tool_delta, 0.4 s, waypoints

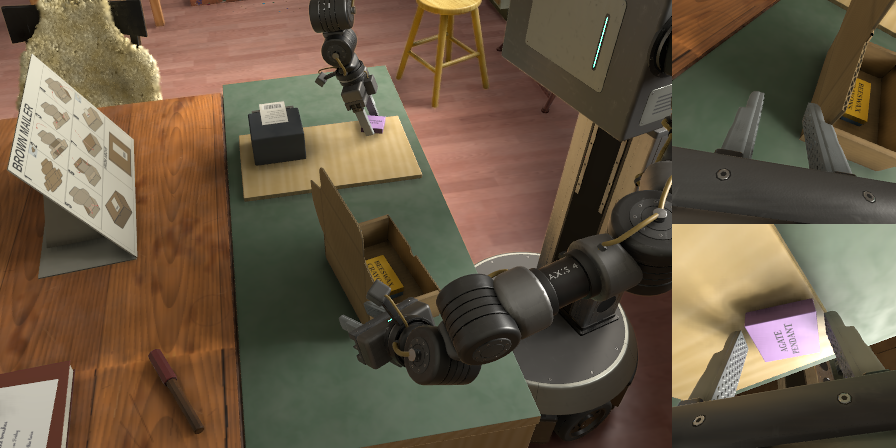R 49 882 1298, 34 94 -7, 19 0 98, 69. L 4 767 609, -49 51 71, 83 0 56, 36. Base. Camera 1670, -3 69 73, 100 4 0

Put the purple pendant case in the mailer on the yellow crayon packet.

R500500500500500500494 L500500500500500500500 B500500500
